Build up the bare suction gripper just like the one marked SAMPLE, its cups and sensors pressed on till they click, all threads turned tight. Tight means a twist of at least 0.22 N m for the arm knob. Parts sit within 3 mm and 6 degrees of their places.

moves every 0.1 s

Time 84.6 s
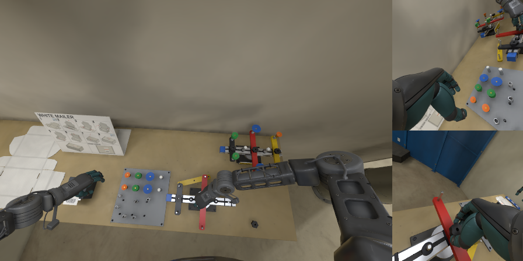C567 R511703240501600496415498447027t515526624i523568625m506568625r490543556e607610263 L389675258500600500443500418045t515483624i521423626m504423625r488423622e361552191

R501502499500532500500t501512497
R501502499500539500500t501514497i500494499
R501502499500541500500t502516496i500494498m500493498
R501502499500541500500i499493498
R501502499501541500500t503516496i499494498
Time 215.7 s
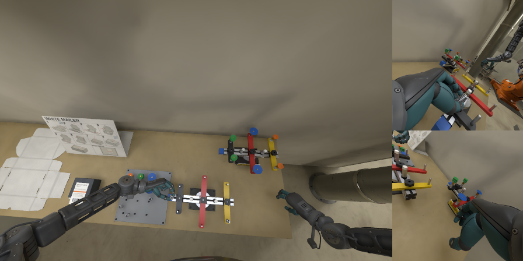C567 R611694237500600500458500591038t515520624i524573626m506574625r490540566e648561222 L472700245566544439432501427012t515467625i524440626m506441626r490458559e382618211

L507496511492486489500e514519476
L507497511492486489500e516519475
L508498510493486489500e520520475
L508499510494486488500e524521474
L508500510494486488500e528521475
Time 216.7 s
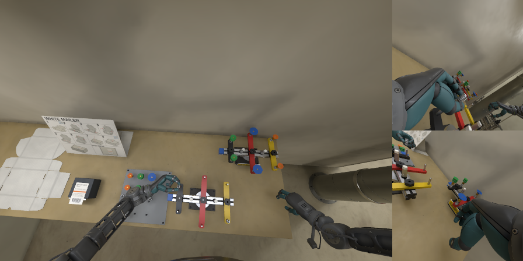C567 R611694237500600500458500591038t515520624i524573626m506574625r490540566e648560222 L481698257596501473473500404012t515467625i524440626m506441626r490458559e405636190

hold
hold
hold
hold
L500501501502500500500
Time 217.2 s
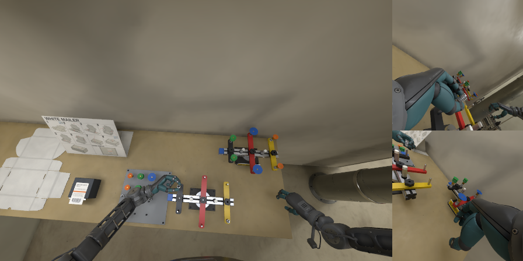C567 R611694237500600500458500591038t515520624i524573626m506574625r490540566e648560222 L481699257596500473473500404012t515467625i524440626m506441626r490458559e406636190

L500502501504500499500e509505500
L501503501504500498500e513506500
L502504501503500498500
L501504502503500499500e511506502
L500505501503500500500e511506501
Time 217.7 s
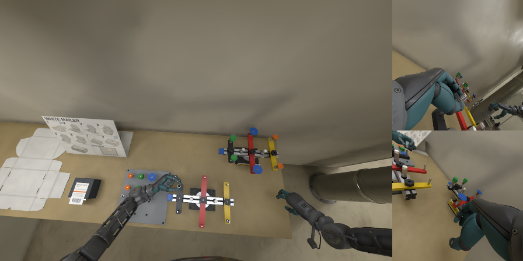C567 R611694237500600500458500591038t515520624i524573626m506574625r490540566e648561222 L482701258596499474474507404012t515467625i524440626m506441626r490458559e411639191

L500506499e511505501
L500507500e510504503
L500509501e509505506
L500513500
L500517500
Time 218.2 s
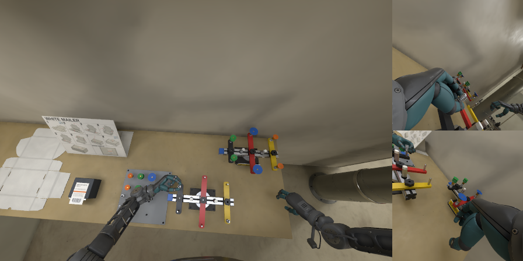C567 R611694237500600500458500591038t515520624i524573626m506574625r490540566e648561222 L482706258596499474474508404012t515467625i524440626m506441626r490458559e416642193

L500519500
L501512500
hold
L500501499
hold
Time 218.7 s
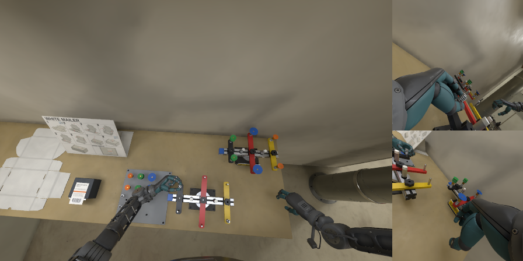C567 R611694237500600500458500591038t515520624i524573626m506574625r490540566e648561222 L482710258596500474474508404012t515467625i524440626m506441626r490458559e420643197

hold
Lt500495499i500502500
Lt500498500i500501500m500501500
Lt500501500i500499500m500499500
Lt500503500i500497500m500497500
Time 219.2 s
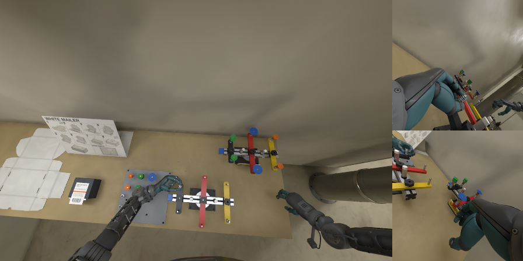C567 R611694237500600500458500591038t515520624i524573626m506574625r490540566e648561222 L482710258596500474474508404014t515468625i524438626m506439626r490458559e420643197

Lt500505500i500495500m500495500
Lt500508499i500492499m500491499r500501503
Lt500505499i500495499m500493499r500501505
Lt500503500m500496500r500501505
L498500501r500501504
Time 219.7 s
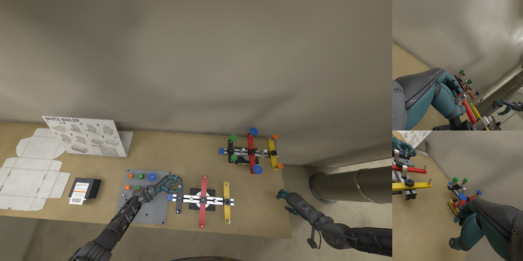C567 R611694237500600500458500591038t515520624i524573626m506574625r490540566e648561222 L482710257596500473474508404029t515475624i524432625m506431625r490459564e420643197

L491500503m500501500
L484498505t500498500
L484487504t500499500i500501500
L487477501501500501500e484493478
L482483493501499507500e479489469
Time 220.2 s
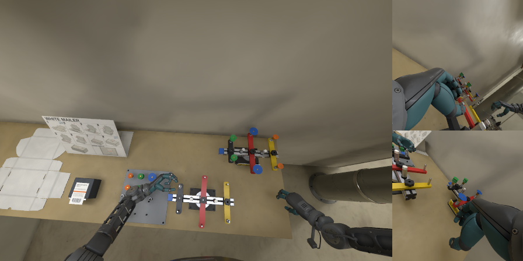C567 R611694237500600500458500591038t515520624i524573626m506574625r490540566e648561222 L476705259596500473473508404027t515474625i524432625m506432625r490460566e415641193

L475496487502498514500
L470503484502498518500
L470506483502497519500
L470506483503497519500
L470507483503497519500
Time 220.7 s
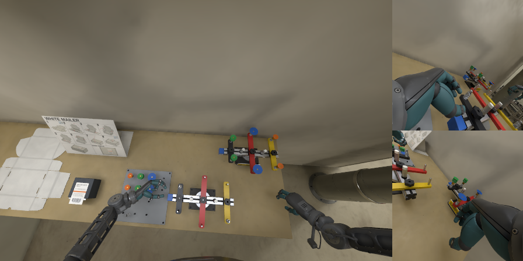C567 R611694236500600500458500591038t515520624i524573626m506574625r490540566e648560222 L459708250591535479476504403027t515474625i524432625m506432625r490460566e402631178

L470507484503498519500
L471507483502498519500e480475481
L471506483502497519500e481475482
L471506483503497519500e485476481
L472507482503498518500
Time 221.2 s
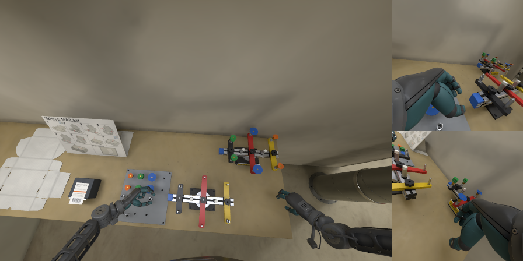C567 R611694237500600500458500591038t515520624i524573626m506574625r490540566e648560222 L444712243577562485480501402027t515474625i524432625m506432625r490460566e392618167

L472508483502498518500
L471508483502497519500
L472507483503497519500
L472507482503498519500
L472508483502498519500
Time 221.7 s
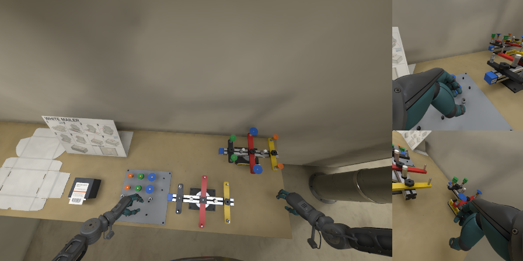C567 R611694237500600500458500591038t515520624i524573626m506574625r490540566e648560222 L427717233549587492485499401027t515474625i524432625m506432625r490460566e389608158

L472508483502497519500
L473508483502497519500
L473509483503497519500
L472509484503498519500
L474509482502498519500
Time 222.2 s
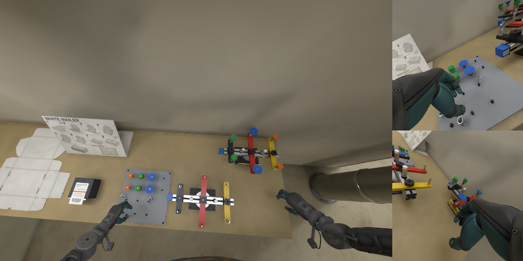C567 R611694236500600500458500591038t515520624i524573626m506574625r490540566e648560222 L411722224516599498490500401027t515474625i524432625m506432625r490460566e391602151

L475509484502497518500
L482511489501498513500
L491513493501499507500
L496509498
hold
